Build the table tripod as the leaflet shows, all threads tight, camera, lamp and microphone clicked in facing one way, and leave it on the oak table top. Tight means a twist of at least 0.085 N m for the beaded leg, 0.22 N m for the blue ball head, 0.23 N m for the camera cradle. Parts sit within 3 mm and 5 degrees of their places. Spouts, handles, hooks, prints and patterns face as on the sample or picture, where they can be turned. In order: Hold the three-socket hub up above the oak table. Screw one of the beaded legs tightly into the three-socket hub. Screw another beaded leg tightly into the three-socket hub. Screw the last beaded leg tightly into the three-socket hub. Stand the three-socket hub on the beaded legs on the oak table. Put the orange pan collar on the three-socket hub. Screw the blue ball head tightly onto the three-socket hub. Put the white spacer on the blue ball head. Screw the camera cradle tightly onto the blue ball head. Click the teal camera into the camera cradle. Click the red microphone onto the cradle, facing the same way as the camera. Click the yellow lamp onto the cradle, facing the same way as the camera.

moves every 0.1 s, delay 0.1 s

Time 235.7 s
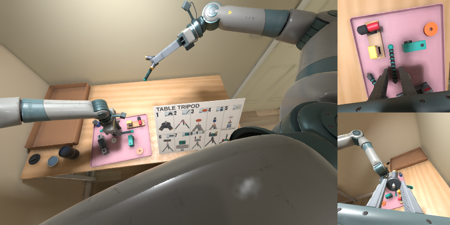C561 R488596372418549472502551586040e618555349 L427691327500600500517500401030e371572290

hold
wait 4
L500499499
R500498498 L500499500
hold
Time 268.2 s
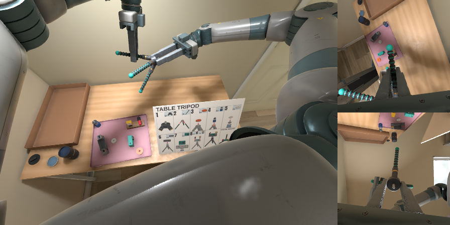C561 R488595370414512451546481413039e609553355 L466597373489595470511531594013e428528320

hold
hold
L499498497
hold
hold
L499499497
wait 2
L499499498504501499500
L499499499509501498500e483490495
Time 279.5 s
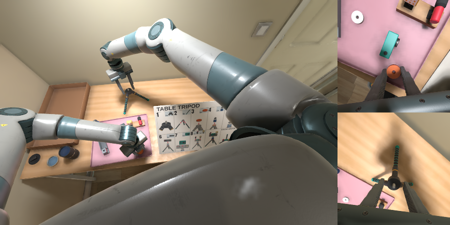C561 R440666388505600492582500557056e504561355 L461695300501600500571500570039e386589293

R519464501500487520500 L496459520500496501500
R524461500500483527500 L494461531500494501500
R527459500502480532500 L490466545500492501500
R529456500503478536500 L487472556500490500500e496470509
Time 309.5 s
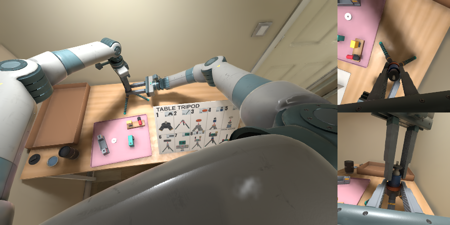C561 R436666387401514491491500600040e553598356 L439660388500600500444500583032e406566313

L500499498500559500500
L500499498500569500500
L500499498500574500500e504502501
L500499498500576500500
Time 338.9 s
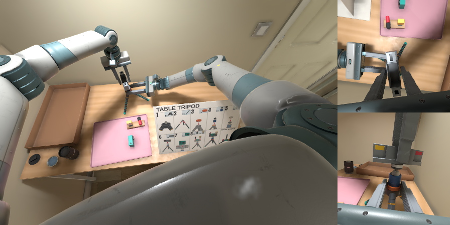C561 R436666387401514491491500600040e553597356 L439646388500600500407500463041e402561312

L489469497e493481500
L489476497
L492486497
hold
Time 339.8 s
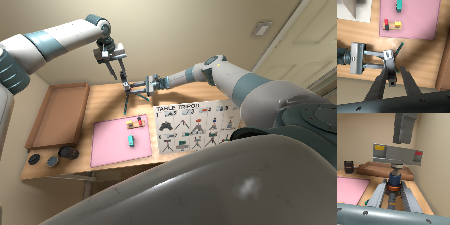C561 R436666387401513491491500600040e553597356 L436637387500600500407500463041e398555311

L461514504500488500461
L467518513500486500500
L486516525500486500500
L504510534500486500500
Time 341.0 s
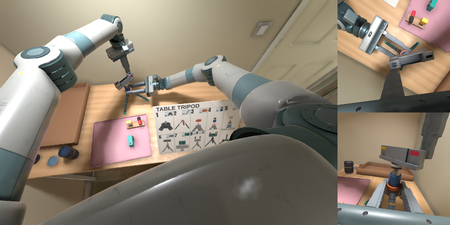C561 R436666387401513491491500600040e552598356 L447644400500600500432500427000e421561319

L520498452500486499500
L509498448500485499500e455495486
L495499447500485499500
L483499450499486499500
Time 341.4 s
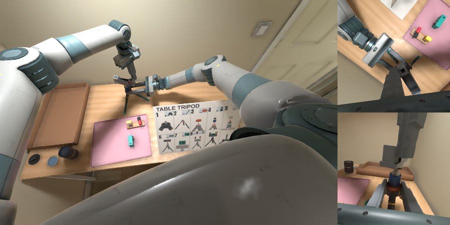C561 R436666387401513491491500600040e553597356 L454643387500600501444501417000e406559315

L470500456499486499500
L460499465499486500500
L453499478499486500500
L450499491499486500500
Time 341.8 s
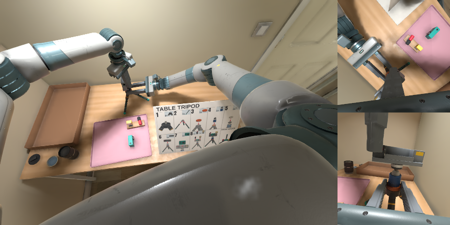C561 R436666387401514491491500600040e553597356 L445643374500600501458501409000e391558307

L450499505499485500500
L453500517499485500500e495502496
L461500530500485500500e510502506
L470499539500486500500e524503514
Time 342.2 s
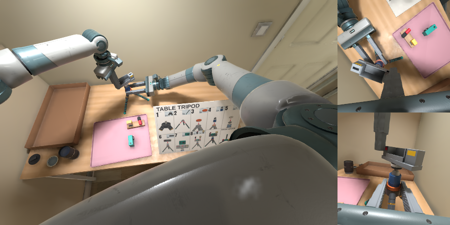C561 R436666387401514491491500600040e553597357 L430644376500600500473500404000e387558305

L484499545500486500500e541505524
L495499548500486501500
L510499547501486501500
L522499544501486501500
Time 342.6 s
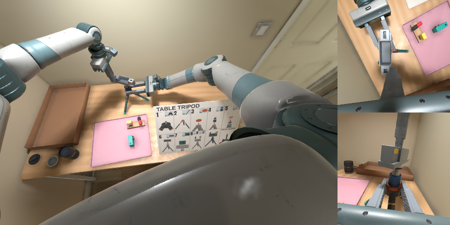C561 R436666387401514491491500600040e553597356 L425644390501600499488499401000e401560312

L534499535501486501500
L543498526501486500500
L549498512501486501500
L551498500501486500500
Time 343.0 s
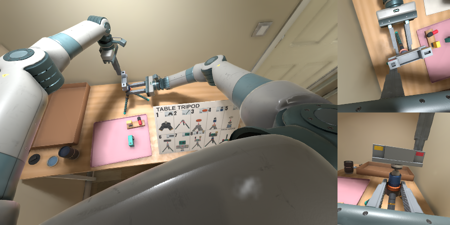C561 R436666387401513491491500600040e553598356 L434644402501600499503499400000e422561319

L548499486501486501500e506498501
L543499474501486500500
L535499463501486500500
L525499454500485499500
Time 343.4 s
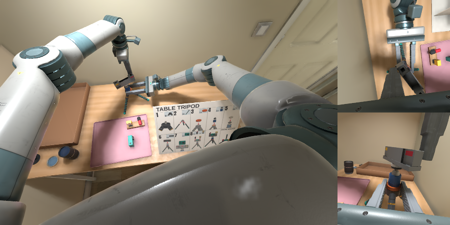C561 R436666387401513491491500600040e552598356 L449644398500600500518500402000e419560318

L512498449500485499500
L500498447500485499500e452496483
L485499449499486499500e452497481
L474499454499486499500e453496479
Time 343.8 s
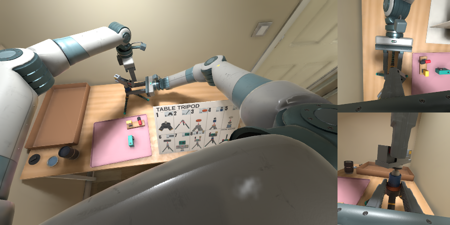C561 R436666387401513491491500600040e552597356 L453644384500600501534501406000e403559313

L463500463499486499500
L455499474499486500500
L450499488499486500500
L449499500499486500500
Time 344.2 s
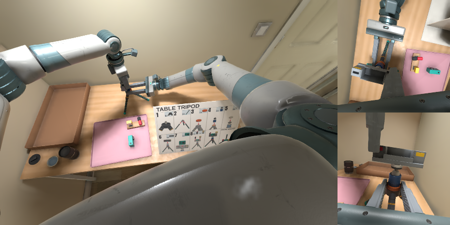C561 R436666387401514491491500600040e553598356 L442644373500600501548501412000e389558306

L452499514499485500500
L458500526500485500500
L468500536500486500500e520503512
L479499543500486500500
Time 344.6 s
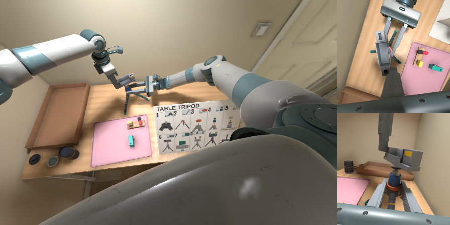C561 R436666387401514491491500600040e553598356 L428644378500600500561500421000e388559306

L492499548500486501500
L505498549501486501500
L519499545501486501500
L530498539501486501500
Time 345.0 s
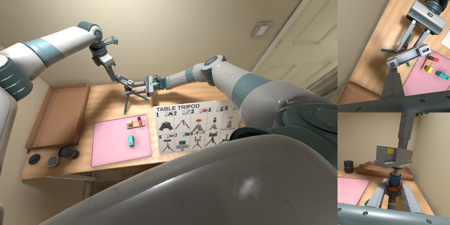C561 R436666387401514491491500600040e553598356 L425644393501600499573499431000e405561314

L538497528501486501500
L539495518501486501500
L527488506501485501500
L511482497501486500500
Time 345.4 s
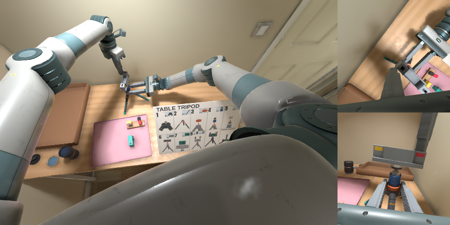C561 R436666387401513491491500600040e552598356 L436644403500600499582499443000e424561319

L501482484501487500500e470488493
L499486471501488499500e452489488
L502491462501489500500e448490485
L505495459500488499500e454494484
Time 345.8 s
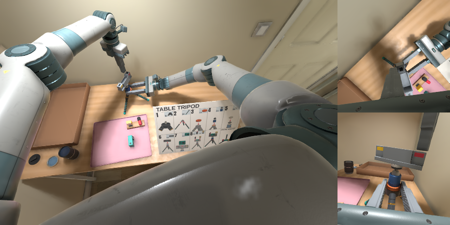C561 R436666387401514491491500600040e552597356 L437639399500600500590500456000e410557316

L506497462500489499500
L504498473499491499500
L502499484
hold
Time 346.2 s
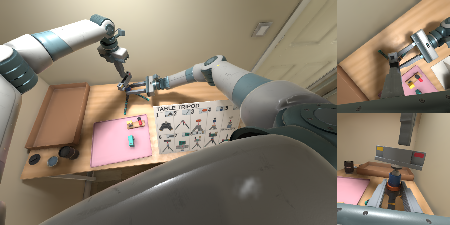C561 R436666387401513491491500600040e553598356 L439638389500600501594500466000e400556313

hold
hold
L499500498500499500540
L499501498500499500540
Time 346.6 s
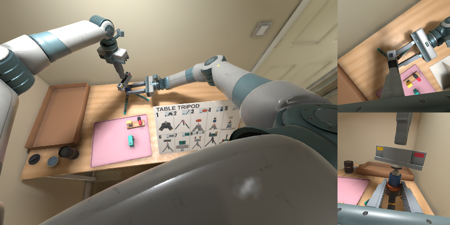C561 R436666387401513491491500600040e553598356 L439638388500600500594500467000e400556312

L499501498500499500540
L499500498500499500514
hold
hold
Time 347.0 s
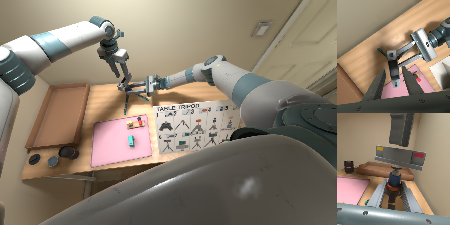C561 R436666387401513491491500600040e553598356 L439639388500600500595500469048e400556312

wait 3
L500503499
L500508499
L500516498
L500521498
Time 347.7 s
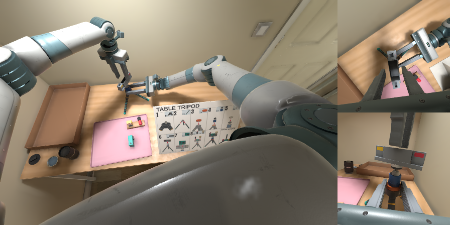C561 R436666387401513491491500600040e553598356 L439641388500600500595500469048e401558313

L500521498
L500517498
L500510498
hold
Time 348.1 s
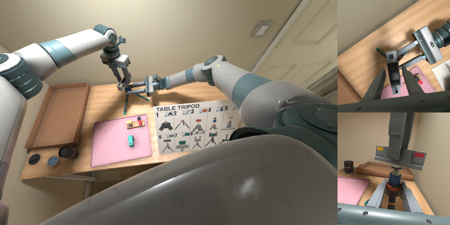C561 R436666387401513491491500600040e553598356 L439647388500600500595500469048e402561312

L500501499
hold
hold
hold
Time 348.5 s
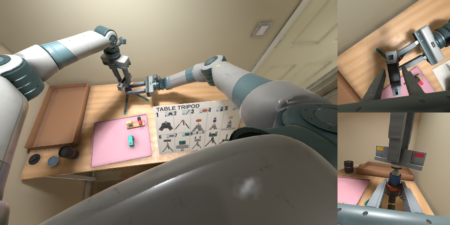C561 R436666387401513491491500600040e553598356 L439648388500600500595500469048e402562312

L500499498500500500477
hold
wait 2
L499499498500502500500
L499499498500509500493
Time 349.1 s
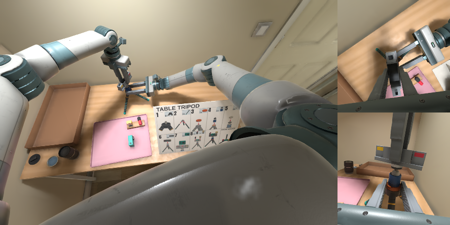C561 R436666387401513491491500600040e553598356 L439648388500600500595500469031e402562313

L499499498500518500500
L499499498500534500500e504498502
L499499498500548500500
L500499498500558500500
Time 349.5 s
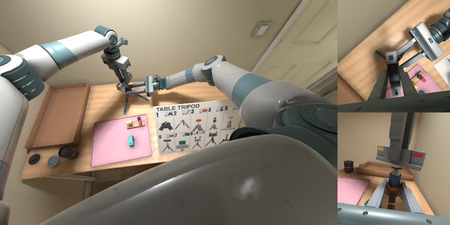C561 R436666387401514491491500600040e553597356 L439647388500600500585500448031e402561313

L500499498500563500500
L500499498500564500500e505500502
L499499498500565500500
L499499498500565500500
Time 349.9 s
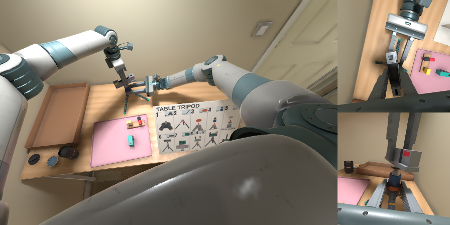C561 R436666387401513491491500600040e553597356 L439647388500600500535500406031e402561313

L499499498500563500500
L499499498500554500500
L499499498500542500500
L500499498500527500500
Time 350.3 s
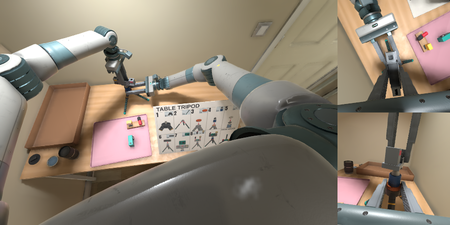C561 R436666387401514492492500600040e553598356 L439648388500600500472501404031e401561312

Le505498503
hold
hold
hold
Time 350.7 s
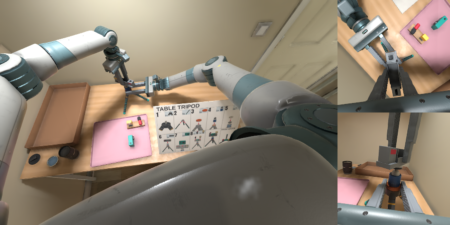C561 R436666387401513493493500600040e554598356 L439647388500600500458500409031e402560313

hold
L500499498500503500512
hold
hold
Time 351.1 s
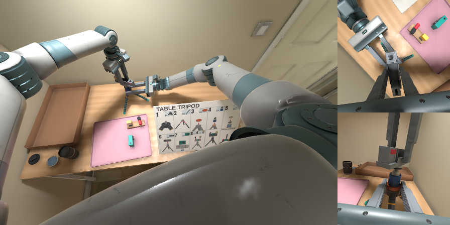C561 R436666387401513491491500600040e553598356 L439647388500600500457500410043e402560313

hold
hold
hold
L499493498500500500533
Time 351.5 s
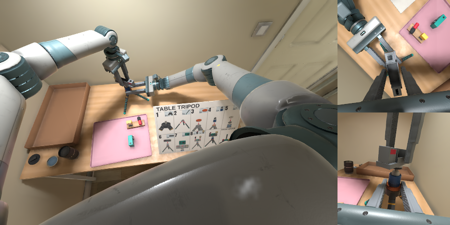C561 R436666387401513491491500600040e553597356 L439647388500600500455500411043e402560313

L500487496
L500479489500498500500
L502475478500496500500
L503478462500492500500
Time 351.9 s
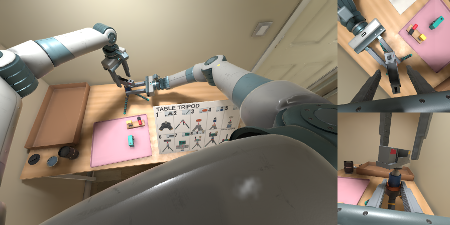C561 R436666387401513491491500600040e553597356 L439643385500600500457500410076e399557312

L505484447500489500500
L506495436500486499500
L507505431499485499500e462500475
L506518432499484499500
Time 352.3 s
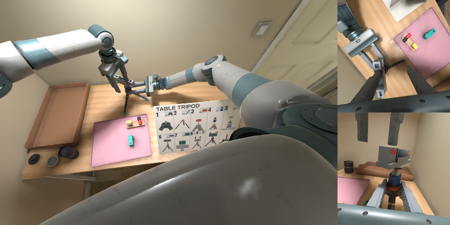C561 R436666387401513491491500600040e553597356 L441640368500600501469501405076e386555305

L507529434499484500500
L507539437499484500500
L507544439499484500500
L506547441499484499500
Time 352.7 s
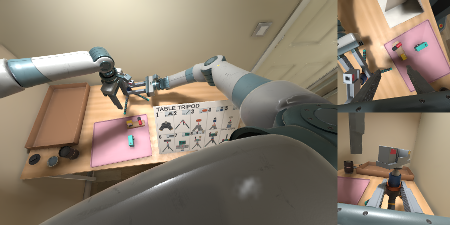C561 R436666387401513491491500600040e553598356 L443650349499600501486501401076e378561298

L506548442499484499500
L506549442499484499500e489535480
L506548442500484500500
L506548443500484500500
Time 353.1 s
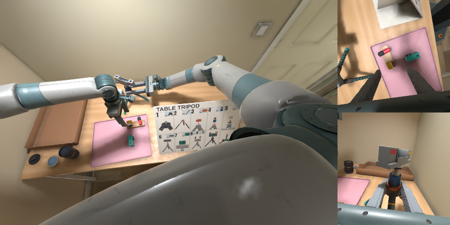C561 R436666388401514491491500600040e553598356 L444666331500600500504500400076e374572292

L507546446500485500500
L506542454500487500500
L504535464500490500500
L503525477
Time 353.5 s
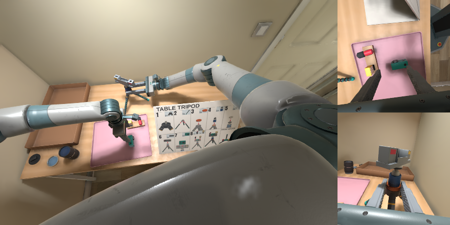C561 R436666388401514491491500600040e553598357 L446680316500600500519501402076e373584285

L501516487
L501508494500498500500
L500503497
hold
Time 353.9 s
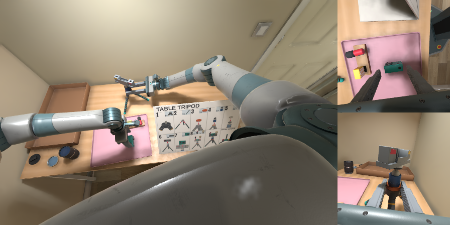C561 R436666388401514491491500600040e552598357 L446684313500600500522500402076e373587283

hold
hold
L500504499
L501510500
L501517500
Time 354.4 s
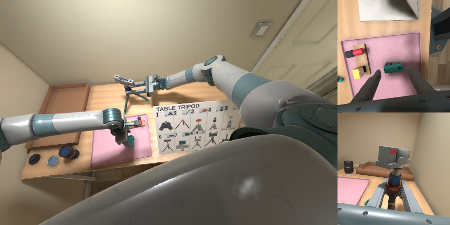C561 R436666388401514491491500600040e553598357 L446685313500600500522500402076e373588283

L501520500
L500517500
L501512499
L500506499500500500500
